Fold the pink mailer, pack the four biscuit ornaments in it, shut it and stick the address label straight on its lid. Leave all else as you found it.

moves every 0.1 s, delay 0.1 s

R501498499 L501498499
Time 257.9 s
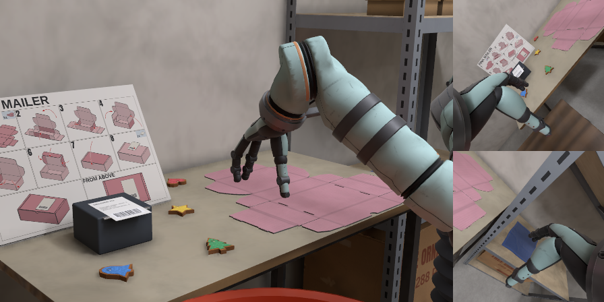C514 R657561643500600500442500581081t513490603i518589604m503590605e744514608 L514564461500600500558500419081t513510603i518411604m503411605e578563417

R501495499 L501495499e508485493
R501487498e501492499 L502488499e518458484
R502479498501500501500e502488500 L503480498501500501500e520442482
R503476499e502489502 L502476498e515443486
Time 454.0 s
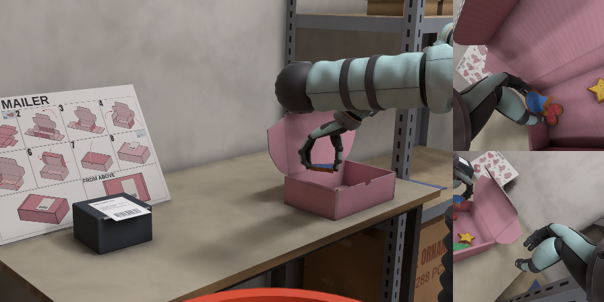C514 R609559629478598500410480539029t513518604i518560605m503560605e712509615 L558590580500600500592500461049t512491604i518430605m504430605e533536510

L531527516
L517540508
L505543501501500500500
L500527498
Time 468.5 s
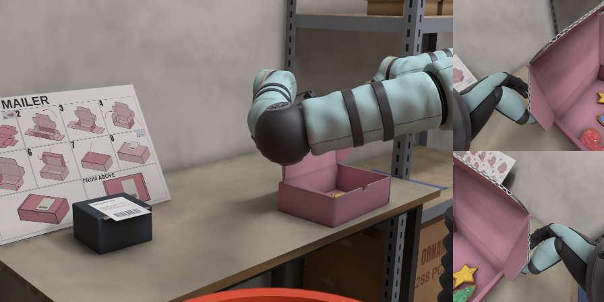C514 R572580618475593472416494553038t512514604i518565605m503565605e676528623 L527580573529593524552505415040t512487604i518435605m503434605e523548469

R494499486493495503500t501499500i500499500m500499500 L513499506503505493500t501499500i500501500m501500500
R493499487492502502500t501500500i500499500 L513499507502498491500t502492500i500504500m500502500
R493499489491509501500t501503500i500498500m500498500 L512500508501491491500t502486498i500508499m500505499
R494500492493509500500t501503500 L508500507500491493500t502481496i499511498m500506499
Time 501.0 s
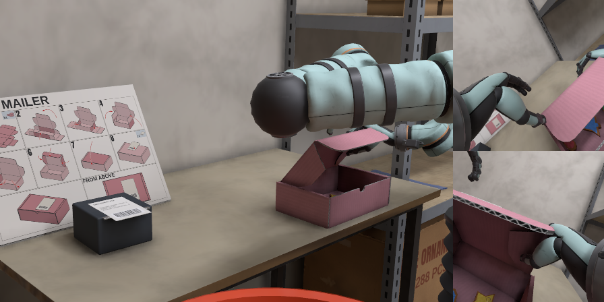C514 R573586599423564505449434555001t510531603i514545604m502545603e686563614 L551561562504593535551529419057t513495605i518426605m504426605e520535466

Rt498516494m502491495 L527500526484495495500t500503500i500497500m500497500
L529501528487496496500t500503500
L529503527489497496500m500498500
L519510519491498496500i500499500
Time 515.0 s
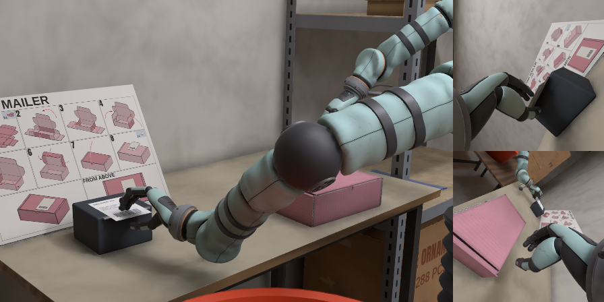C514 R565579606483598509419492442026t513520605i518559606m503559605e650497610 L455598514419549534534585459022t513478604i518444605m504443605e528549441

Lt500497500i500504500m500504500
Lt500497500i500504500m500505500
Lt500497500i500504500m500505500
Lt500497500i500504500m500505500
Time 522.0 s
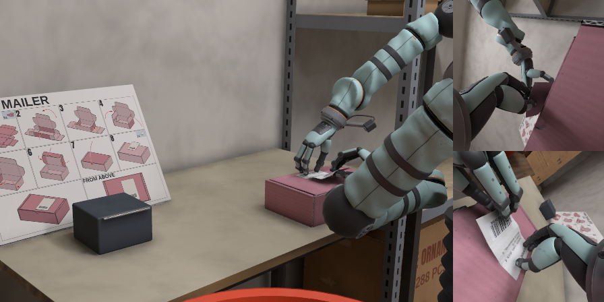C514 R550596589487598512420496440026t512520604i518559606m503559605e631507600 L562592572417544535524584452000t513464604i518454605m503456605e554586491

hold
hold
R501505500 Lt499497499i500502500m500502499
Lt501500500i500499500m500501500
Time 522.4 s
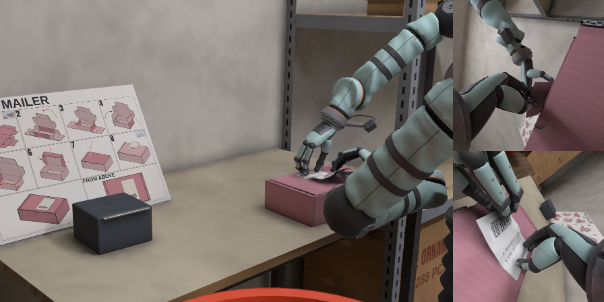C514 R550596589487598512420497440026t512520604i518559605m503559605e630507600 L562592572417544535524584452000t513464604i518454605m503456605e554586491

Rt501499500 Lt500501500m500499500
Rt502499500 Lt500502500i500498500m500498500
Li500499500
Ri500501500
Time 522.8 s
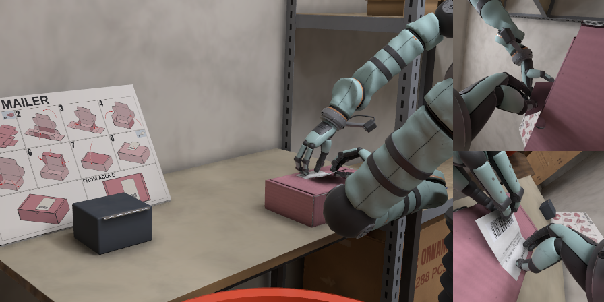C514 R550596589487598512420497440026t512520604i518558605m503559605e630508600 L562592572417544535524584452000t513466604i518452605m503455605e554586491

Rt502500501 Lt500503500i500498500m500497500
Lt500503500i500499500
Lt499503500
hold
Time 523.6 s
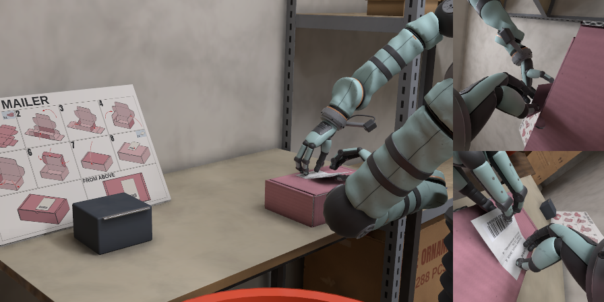C514 R551596589487598513420497441026t512521605i518559605m503559605e630507599 L563592572417544535524584452012t514473604i518449605m503448605e554586491

L505498495t497504500m501499500
L512499487
L519499481t496501500e507508492
Rt500496500i499500500 L521498479t498499500
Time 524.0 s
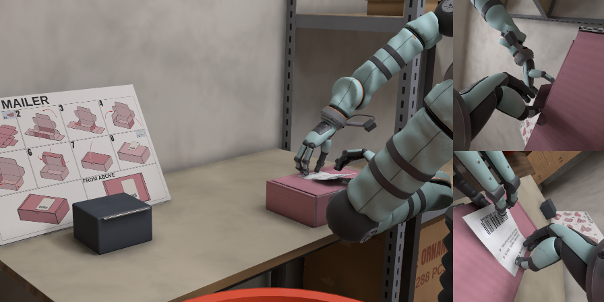C514 R550596589488598513420498441025t514522605i519559605m503559605e630507599 L566592569417544536524584452017t513477604i518448605m504447605e555587489

L517505482t501497500
L513515485
Rt501496501 L507521491
L501521499
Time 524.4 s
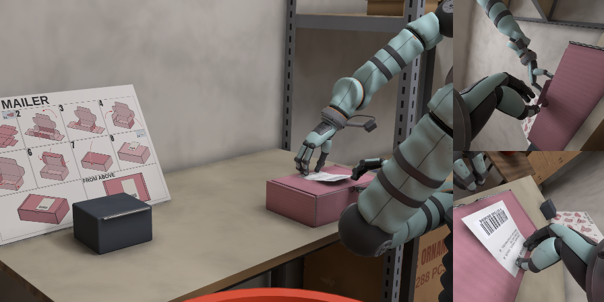C514 R551596589487598513420497440026t513521604i518559605m503559605e630507599 L573595562417544536524584452015t512475604i518448605m504447605e559592485

R502505499t501496501 L498518503
R505505496 L498512504
R508504492 L499506502e498498504
R511504488t503495501 Li500501500e497497503
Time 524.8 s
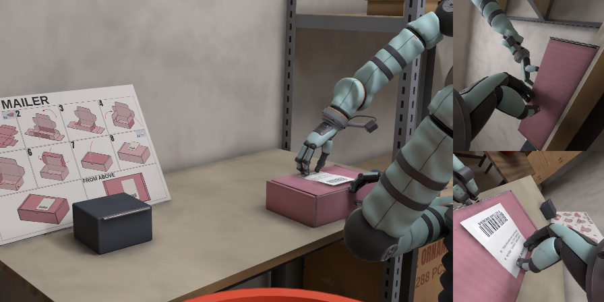C514 R551596588487598513420497441026t511520604i517559605m503559605e630507600 L572603562417543535523585452015t513474604i518446605m504447605e561593483

R512504487i501500501 L499501501499500500500
R512504487t505497501
R512504487499501499500t506498501 Li500504499
R513504487t505500501
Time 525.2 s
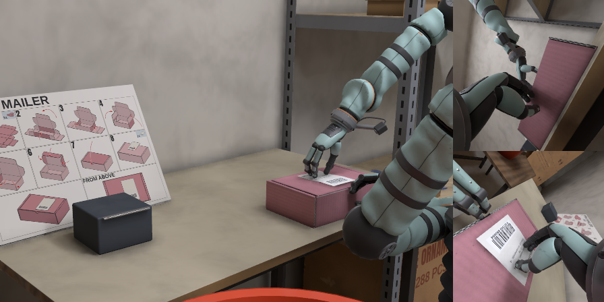C514 R555596583486598513419496441029t511517605i517558605m503559605e632504600 L572603562417543536523585452016t513474604i518445606m504447605e561593484

R513505486i502501500
R512505486t507501500 Li500505499
R512504486
R512504486t508501500 Li501506499
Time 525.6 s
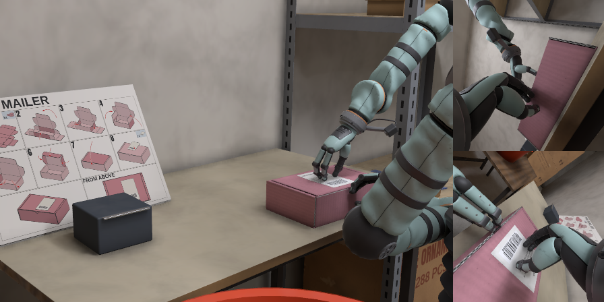C514 R560596579487598513419497441029t510518605i518558605m503559605e632501599 L572603562417543536523585452016t513474604i517445605m504447605e561593484

R511504486t509501500
R511504486t508501500
R509504489t508501500i500501500 Li500506499
R506504494 Li500507499
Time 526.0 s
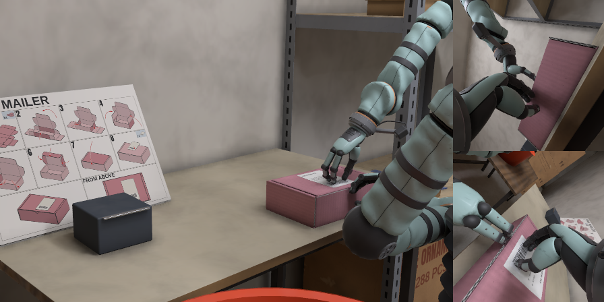C514 R564596572487598513419497441027t512519604i518558605m503559605e633499599 L572603562417543536523585452015t513474604i518446606m504447605e561592484

hold
hold
R500498497 L501497492
R498492498 L504491483i501507498
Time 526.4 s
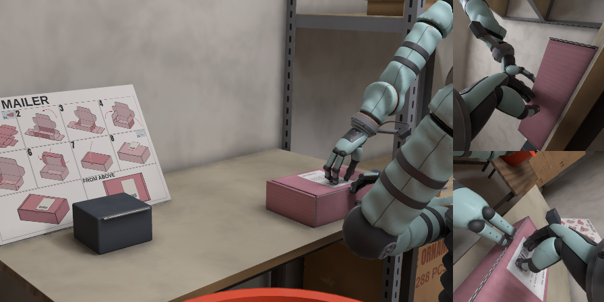C514 R565596572487598513419497441026t513520604i518559605m503559605e633498599 L573603562417543536523585452015t513474604i518446606m504447605e561593484

R491490506 L502484481i500503498
R485491516500499501500t497500500 L499481483i500497500
R480496525t494500500 L496479487i500495501
R476499531500500500500 L494478490
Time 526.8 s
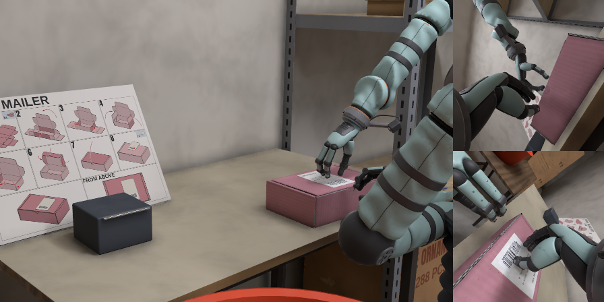C514 R559593576487598512420497440027t517520605i518559605m503559605e633497598 L573597554417544536524584451013t513474604i518451604m504447605e559593479

R478502529e495520503 L492480492
R483504523e496523505 L492482493
R490507514e497519503 L493486494
R497510505 L495490495
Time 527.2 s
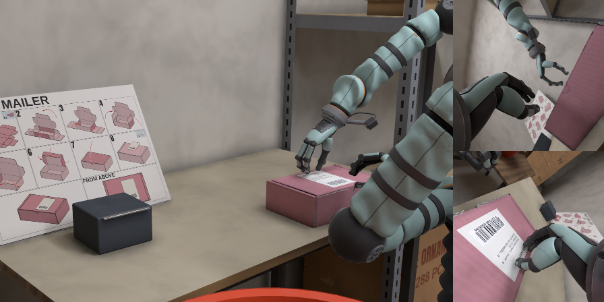C514 R551594587488599512420497440027t513520604i518559605m503559605e631505599 L569589551417544535524584451014t513474604i518448605m504447605e554590476

R500506500 L498494497
R501505500
hold
L499500501
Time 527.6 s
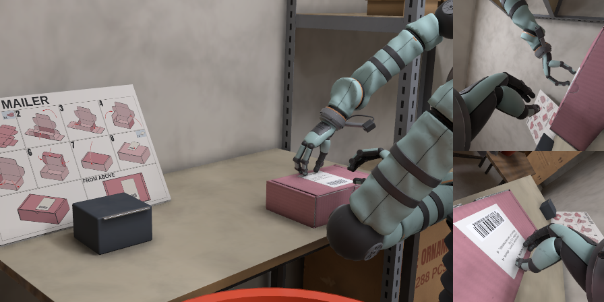C514 R550596589487598513420497440027t513520604i518559605m503559605e630508599 L568587550417543535523584451014t513474604i518448605m504447605e552589475

Ri499499500
hold
hold
L499499501
hold
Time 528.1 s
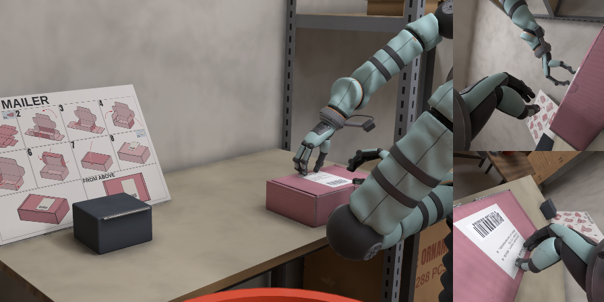C514 R550596589488598513420498441027t513520604i517559605m503559605e630508599 L568587550417543535523584451014t513474604i518448605m504447605e552589475

Rt499500501
hold
Ri501500501
R502493499i501500500 L496496500499501498500t500503500i500497500m500497500
R505473498499501501500 L488491499498502494500e487492497
R511460498498505502500t500498500i500503500m500502500 L484486498497502491500t500505500i500495500m500495500e483488494
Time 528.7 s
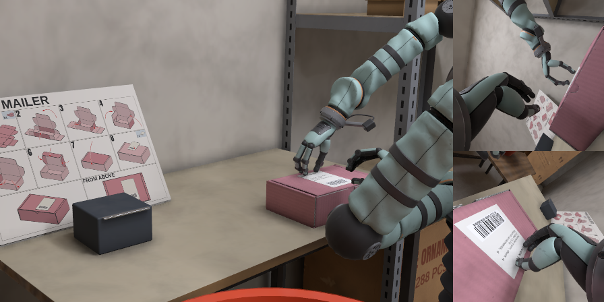C514 R550595589488598513420498441026t512520605i518558606m503559605e630507599 L567586550418545536524584451015t513475604i518447605m504446605e551588475

R519462499496510502500 L484484497497502490500e484487492
R526470501494514502500t501496499i500504500m500504500 L485484496497502491500t500505500i500494500m500495500
R530478504494514502500t501496499i500503500 L484485497497503491500
R531482506494514501500i500503500m500503500 L483485499497503490500t500505500i500495500m500496500
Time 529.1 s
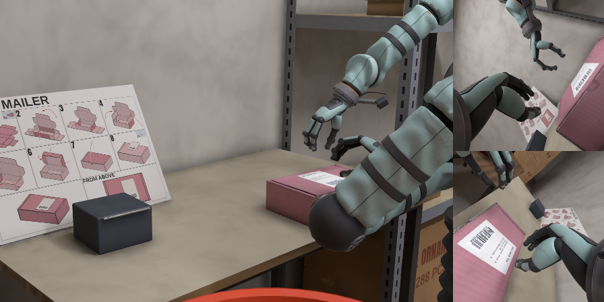C514 R557580589486599509412492453031t512518605i518561606m503561605e639492601 L559581549427558536534577446026t513480604i518442605m504441605e544583471

R531484507494514501500t500496500i500504500m500504500 L483485499496502491500m500496500
R524488505496510501500 L487488499497501493500e497497490
R512494501498504500500 Lm500499500e516517486
Le532531484
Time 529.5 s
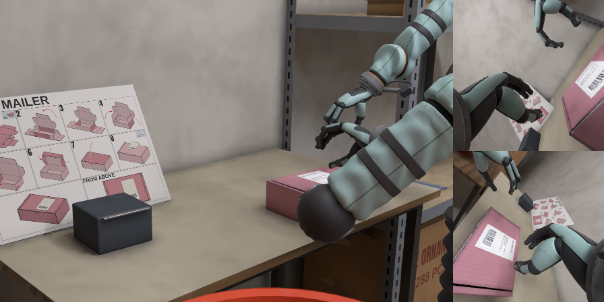C514 R569573591485599504405487471040t513513604i518566605m503566605e651484604 L552576549437569535542569441035t512484604i518437605m504436605e540579466

Rt500499500 L501498499e541535486
L501498499501500501500e546533487
R502498501500501500500t500498500i500502500m500501500 L500498499501501500500t500503500i500497500m500498500e548528489
R513493503498506501500t500497500i500503500m500503500 L495494500499501497500m500497500e537519497
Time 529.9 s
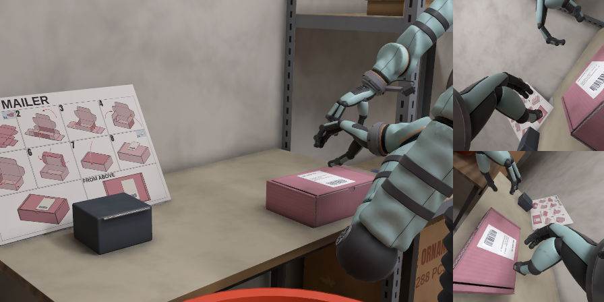C514 R570573591485599504405487472041t513512604i518566605m503567605e652484604 L552575549438570535543568440035t512485604i518437605m504436605e557593460

R526487505496511502500t500498500i500502500m500502500 L489488500498502494500m500498500e560523512
R532484506495513502500t500496500i500504500m500504500 L489488499499502494500t500504500i500496500m500496500e592525523
R532485506495513501500t500496500 L494494497e569513519
R520490503497509501500 L499497498500499500500e526502508
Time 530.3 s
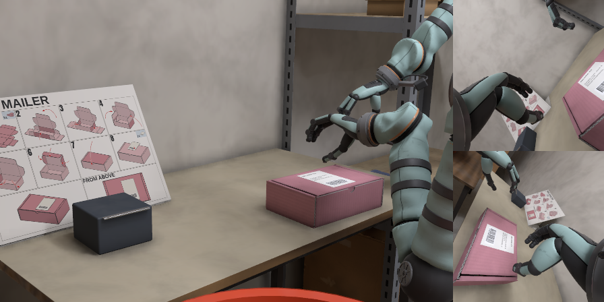C514 R579569593483599501402483486047t512510604i518569605m503569605e662480606 L548572549445576535546563438042t512488604i518433605m504433605e586604465

R506497500499503500500 Le504500502
hold
hold
R500498499
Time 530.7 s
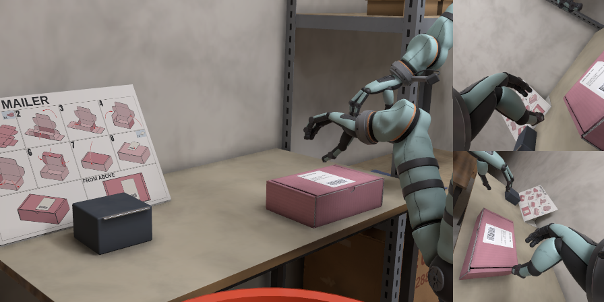C514 R584567594482598499402482494052t512507604i518572605m503572605e667478606 L547572548445576534547563438046t512490604i518431605m504431605e593604467

hold
hold
hold
hold
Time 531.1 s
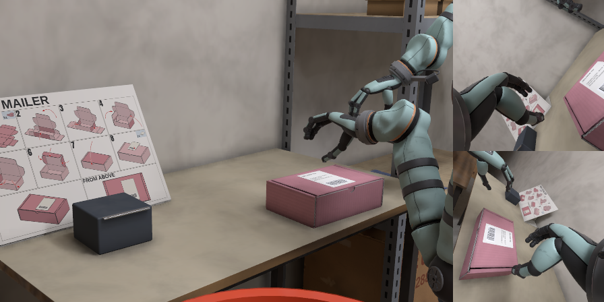C514 R584567594483598499402483494052t512507604i518572605m503572605e667477606 L548572548445576535547563438046t512490604i518431605m504431605e593604467

hold
hold
hold
hold
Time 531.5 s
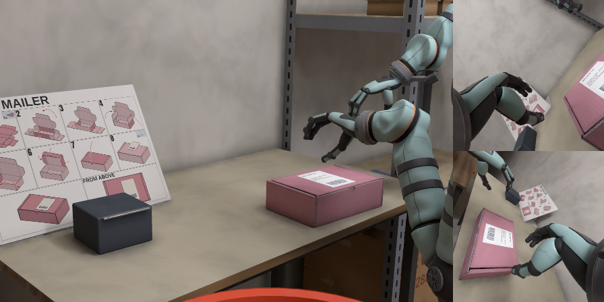C514 R584567594483598499402483494052t512507604i518572605m503572605e667477606 L547572548445576535547563438046t512490604i518431605m504431605e593604467

hold
hold
hold
hold
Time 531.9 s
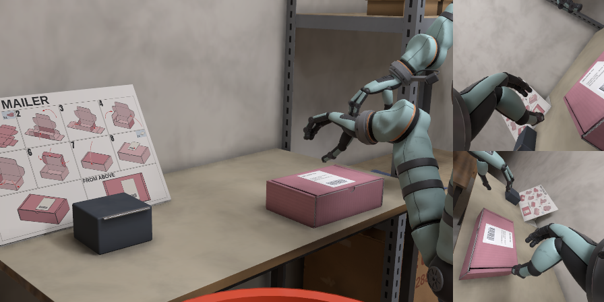C514 R584567594483598499402483494052t512507604i518572605m503572605e667477606 L547572548445576535547563438046t512490604i518431605m504431605e593604467

done
